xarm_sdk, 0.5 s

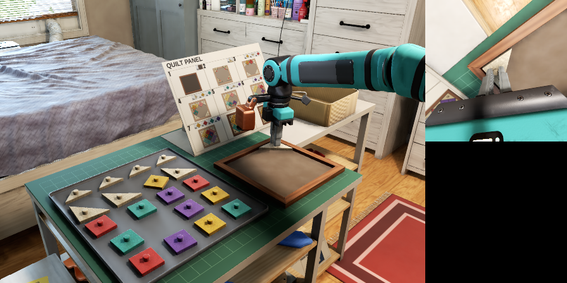R 793 -83 890, 0 0 -100, -95 32 1, 13. Camera 92 699 1411, 71 -54 -45, -61 -79 -1
arm.set_servo_cartesian([792.8, -82.5, 890.0, 179.7, 0.1, -108.8])
arm.set_gripper_position(97)

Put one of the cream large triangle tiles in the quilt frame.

arm.set_servo_cartesian([797.0, -86.3, 889.3, 179.9, 0.2, -108.8])
arm.set_gripper_position(75)
